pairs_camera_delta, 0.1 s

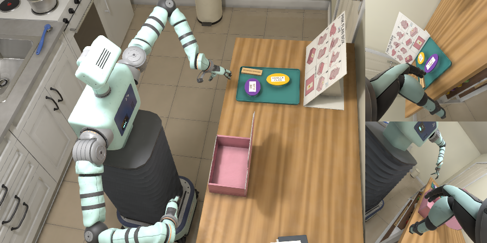R -31 352 1487, 19 34 92, 16 -94 31, 69, tips 12 -2 104, 18 80 106, 3 80 105. L 189 -220 1942, 13 36 93, -99 11 9, 81, tips 13 10 103, 18 -89 104, 4 -90 105. Base. Camera 2454, -13 -57 -81

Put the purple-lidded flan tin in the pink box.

R: position x=+6 y=-4 z=+2 rotation rx=-0.2 ry=-0.2 rz=+0.2 thumb thumb_x=+0 thumb_y=+0 thumb_z=+0 index index_x=+0 index_y=+0 index_z=+0 middle middle_x=+0 middle_y=+0 middle_z=+0 | L: position x=+6 y=-1 z=+5 rotation rx=-0.2 ry=-0.2 rz=+0.2 thumb thumb_x=+0 thumb_y=+1 thumb_z=+0 index index_x=+0 index_y=+0 index_z=+0 middle middle_x=+0 middle_y=+0 middle_z=+0 | base forward=+28 left=+41 turn_left=-4.0
